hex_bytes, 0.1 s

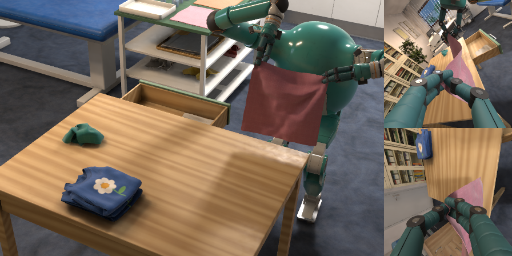R 266 870 1773, -31 71 -64, 32 71 63, 0, tips 0 -5 146, 12 2 146, -12 5 148. L 489 871 1661, -93 31 17, 34 66 67, 0, tips 0 1 144, 12 1 145, -12 -5 148. Base. Camera 1978, 1 55 84, 100 -2 0

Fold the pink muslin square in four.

8128697FC800800800FF28008008008008008008008008007FC86A7F481380281FFFF800800800800800800800800800800800800
